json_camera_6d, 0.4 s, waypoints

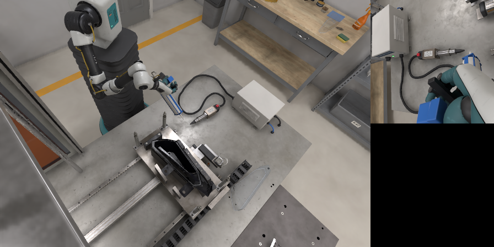R -63 -234 1113, 42 -58 69, 46 80 39, 27, tips -12 11 120, 22 54 117, 5 52 107, -13 61 120, -25 79 111. Base. Camera 1182, 11 -50 -86
{"arm": {"position": [-0.063, -0.234, 1.113], "rotation": [0.782, -0.153, -0.604, 0.459, 0.797, 0.393], "gripper": 0.027, "thumb": [-0.012, 0.011, 0.120], "index": [0.022, 0.054, 0.117], "middle": [0.005, 0.052, 0.107], "ring": [-0.013, 0.061, 0.120], "little": [-0.025, 0.079, 0.111]}, "base": [0.000, 0.000, 0.000]}

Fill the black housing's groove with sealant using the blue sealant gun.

{"arm": {"position": [-0.065, -0.231, 1.111], "rotation": [0.784, -0.151, -0.602, 0.457, 0.797, 0.395], "gripper": 0.013, "thumb": [-0.011, 0.026, 0.121], "index": [0.021, 0.047, 0.113], "middle": [0.006, 0.046, 0.101], "ring": [-0.013, 0.058, 0.119], "little": [-0.021, 0.074, 0.111]}, "base": [0.001, 0.007, -0.021]}
